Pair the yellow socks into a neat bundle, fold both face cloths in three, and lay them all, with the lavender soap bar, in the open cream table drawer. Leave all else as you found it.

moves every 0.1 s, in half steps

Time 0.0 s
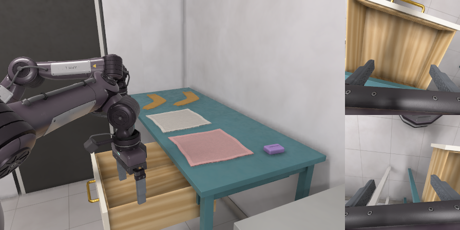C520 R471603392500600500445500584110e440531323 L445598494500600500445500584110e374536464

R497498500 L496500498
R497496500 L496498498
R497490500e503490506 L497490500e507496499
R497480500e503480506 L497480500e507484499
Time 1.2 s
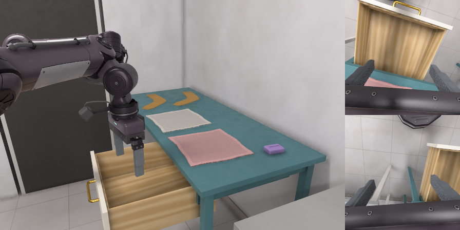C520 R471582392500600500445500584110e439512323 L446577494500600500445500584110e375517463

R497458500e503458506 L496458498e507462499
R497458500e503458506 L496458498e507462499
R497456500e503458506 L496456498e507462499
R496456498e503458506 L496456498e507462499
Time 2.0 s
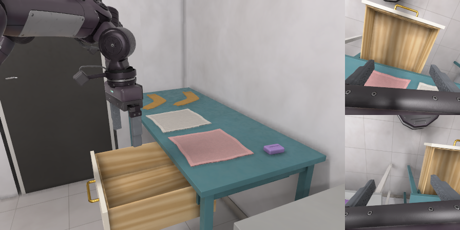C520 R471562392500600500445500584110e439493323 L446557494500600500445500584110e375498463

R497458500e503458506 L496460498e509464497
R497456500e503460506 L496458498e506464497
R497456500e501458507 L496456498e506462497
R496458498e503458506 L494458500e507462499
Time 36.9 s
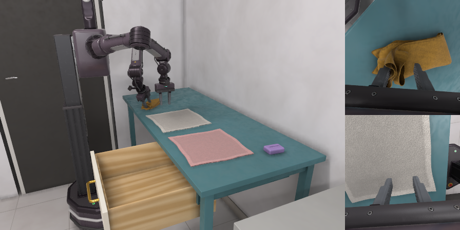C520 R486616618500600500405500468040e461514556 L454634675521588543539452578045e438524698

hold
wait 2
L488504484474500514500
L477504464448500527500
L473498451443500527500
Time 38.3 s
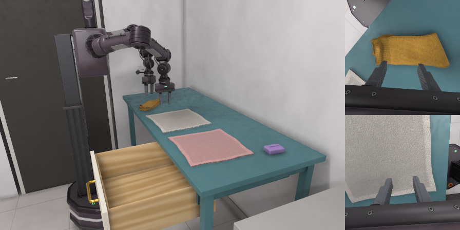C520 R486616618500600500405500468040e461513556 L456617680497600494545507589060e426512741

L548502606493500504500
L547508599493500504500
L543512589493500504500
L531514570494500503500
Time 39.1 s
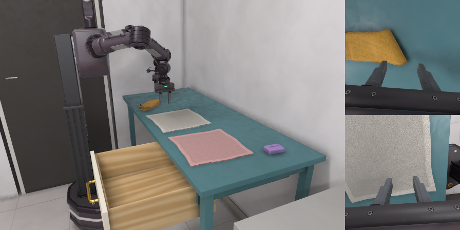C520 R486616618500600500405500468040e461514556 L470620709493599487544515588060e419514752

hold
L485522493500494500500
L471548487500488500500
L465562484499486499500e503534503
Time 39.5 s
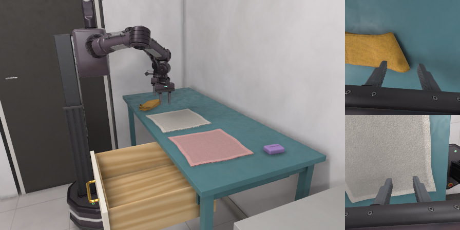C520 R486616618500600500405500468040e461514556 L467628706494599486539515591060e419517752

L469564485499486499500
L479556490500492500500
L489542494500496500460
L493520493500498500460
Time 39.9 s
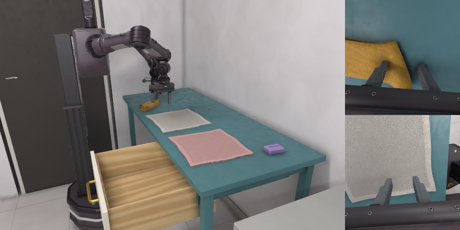C520 R486616618500600500405500468040e461513556 L463638704495599486534515593060e420524752

L492504488500500500460
L489502483
L488500478497502500460
L490498484500500500490
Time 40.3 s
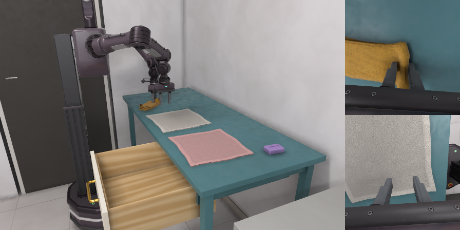C520 R486616618500600500405500468040e461513556 L462638700495599485534516593014e420525752

L492498488500500500490
L494500494500500500494
L496502498500500500494
L497500500500500500490
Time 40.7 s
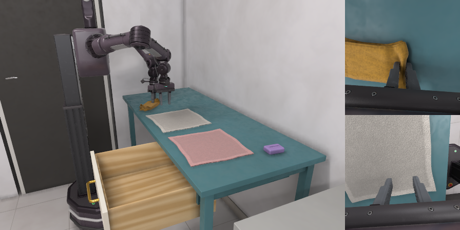C520 R486616618500600500405500468040e461513556 L461638699495599485534516593008e421525751

L497500503500500500494
hold
hold
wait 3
L494480497510500496500
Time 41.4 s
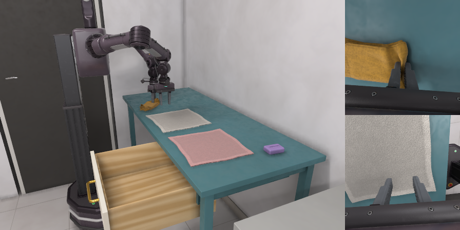C520 R486616618500600500405500468040e461513556 L461638699495599485534516593007e420525751

L490458487520500495500
L486444474527500491500e526458461
L484440463533500488500e537452440
L480452450539500485500
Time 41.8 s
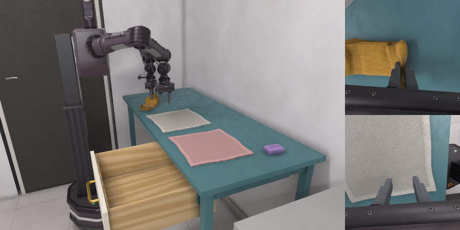C520 R486616618500600500405500468040e461514556 L459627694502600504534496594007e426516744

L477468441541500485500
L476488440539500485500
L477504444534500487500e539506361
L480518453527500491500e524514372
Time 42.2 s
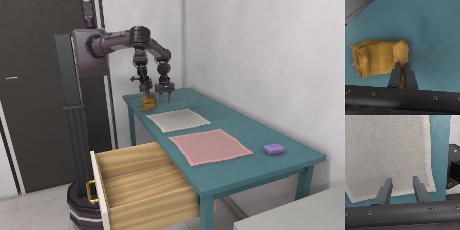C520 R486616617500600500405500468040e461514556 L455623682511595530533468589007e436515716

L482528464521500493500e512530397
L486532474516500493500e506538428
L489528483511500495538e501534443
L495516491
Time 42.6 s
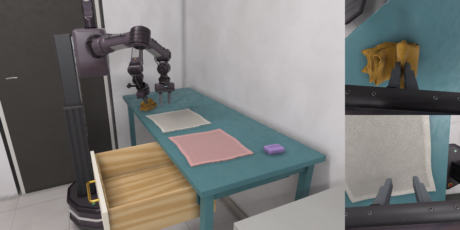C520 R486616618500600500405500468040e461513556 L452630674517588545530452582007e438522698

hold
L497500500
hold
hold
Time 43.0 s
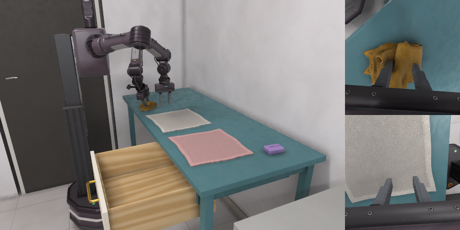C520 R486616618500600500405500468040e461513556 L452631673517588545530452582045e438523697

hold
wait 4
L497498503
L497500506
hold
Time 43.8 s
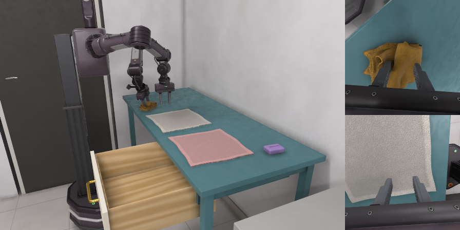C520 R486616618500600500405500468040e461513556 L452631674517588545530452582045e438522697

hold
hold
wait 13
L492496486474500511500
L484492468447500520500
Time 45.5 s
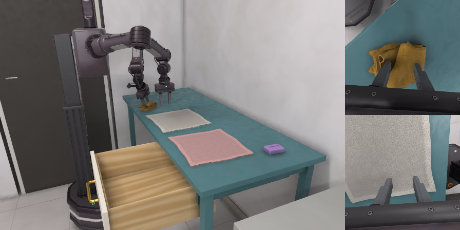C520 R486616617500600501405500468040e461513556 L451631671512594533532465588045e438522702

L483486461439500523500
L481476460443500521500
L487450469464500512500
L492428480e488462525
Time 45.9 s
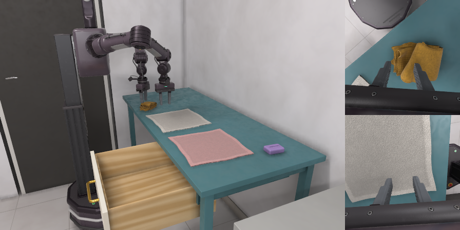C520 R486616618500600500405500468040e461513556 L448625665500600501535499594045e434519726

L495432486497500500500e491456508
L496450493
L497474500
hold
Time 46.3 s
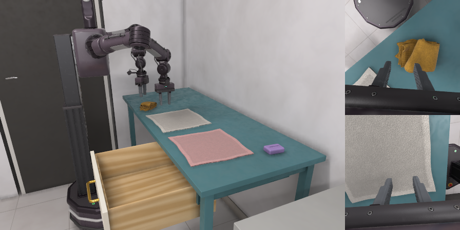C520 R486616617500600500405500468040e461514556 L447614662500600500535500594045e433512727

L497500503
hold
hold
hold
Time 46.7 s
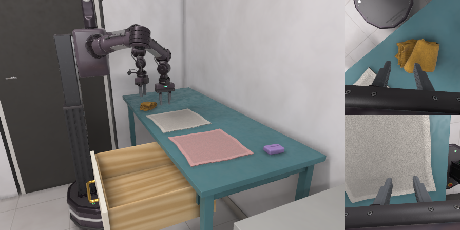C520 R486616618500600500405500468040e461514556 L447614663500600500535500594045e433512727

L497498500
hold
hold
B500499500
B503493499
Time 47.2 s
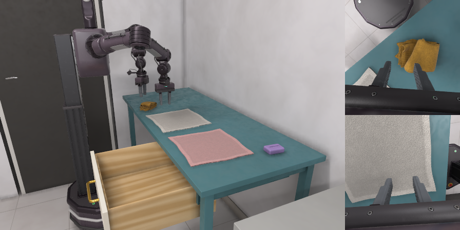C520 R486616617500600500405500468040e461514556 L447614662500600500535500594045e433512727

B508482498
B514469497
R504504493 B518459497
B521453496
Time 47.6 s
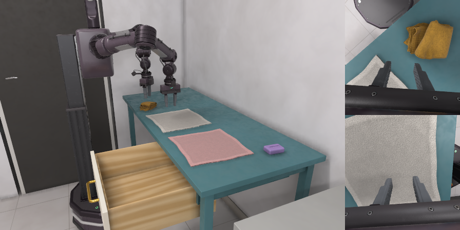C520 R497616605500600500405500469040e470514545 L459614650500600500535500593045e443512716

B521452496
B520455496
B517462496
B512472497
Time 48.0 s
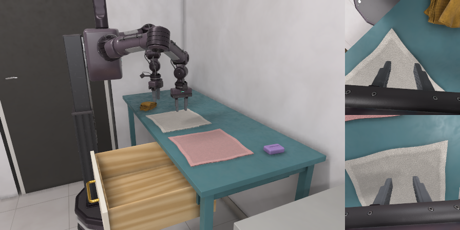C520 R511616587499600501405500470040e483514528 L473614632500600501537500593045e458512699

B507484499
hold
hold
hold
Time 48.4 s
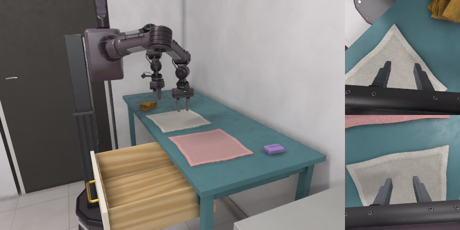C520 R512616586500600500405500470040e486514524 L474613632500600500537500593045e461512697

hold
hold
hold
hold
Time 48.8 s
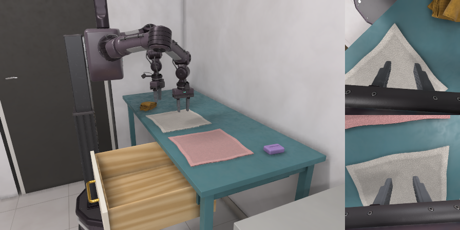C520 R513616585500600501405500470040e486514524 L475614631500600500537500593045e461512696

hold
hold
hold
R528502509500498500500 L524502516500512500495
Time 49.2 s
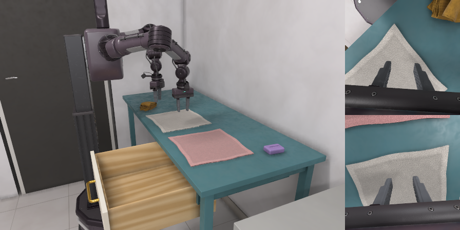C520 R513616586500600500405500470040e486514524 L475614631500600500538500592045e461512696

R560506520500496500500 L554506534500526500500
R590510530500494500500 L582512551500538500500
R611510538499492499500e542504584 L599514563500548500500e496490504
R614510538499490499500e540506597 L606514570500552500500e499488496
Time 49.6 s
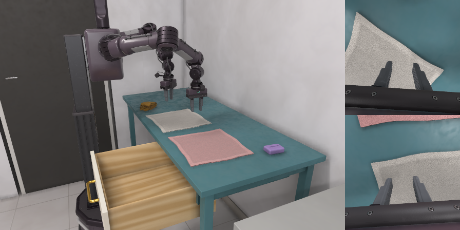C520 R532618591499600500406500466040e493514537 L492616641500600500561500579040e460511698

R607508536499490499500 L607512569500552500500e505496485
R581504527500494497500 L602512563499552499500e511506473
R555504517501496499500 L595510559499548499500e512516472
R525502506e508520531 L571506546500536497500e513532476
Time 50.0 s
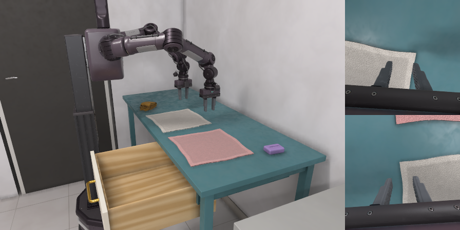C520 R552620598499600500408499460040e498517554 L518619657500600500588501548040e462511694

R504498502e503514511 L546504531501526499500e510532485
L521502516501514499500
hold
hold
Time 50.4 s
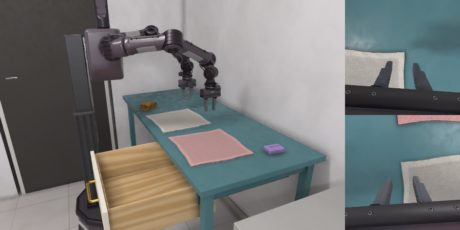C520 R552620598500600500408500460040e499518555 L522620660500600500592500539040e463515692

hold
hold
hold
R496498501
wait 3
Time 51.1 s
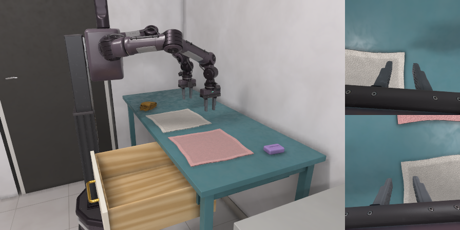C520 R552620598500600500408500460040e499518555 L522620660500600500592500540040e463515692

R496524501 L500526497
R492550500 L503552492
R492564500 L505564487e511566473
R493562498 L504564490
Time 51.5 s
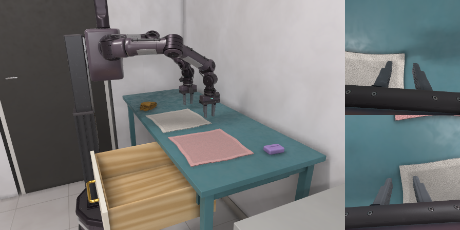C520 R551632598499600500408500460040e499524556 L524632658500600500592500540040e465523689

R493552498 L499554496
R494538500 L497538500e502544484
R494520503 L497520500e499534490
R496504501
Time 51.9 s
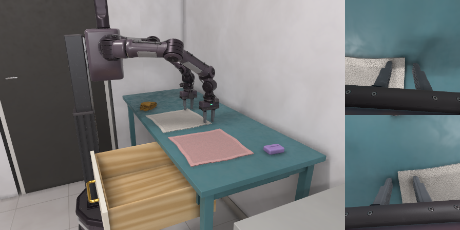C520 R551639598500600500408500460040e499529558 L524639657500600500592500540040e465532687

R496502501500500500460 L496502501500500500460
hold
R497500500
hold
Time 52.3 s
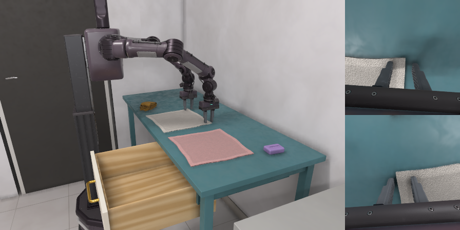C520 R550639598499600500408499460025e499529559 L524639657500600500592500540030e465532686

hold
hold
hold
hold
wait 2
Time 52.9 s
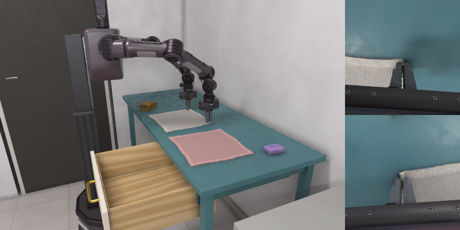C520 R550639598499600500408500460004e499529559 L524639657500600500592500540003e465532686

R493476498 L493476501
R485448493 L483450497
R469434488 L469434491
R454434483 L455434485
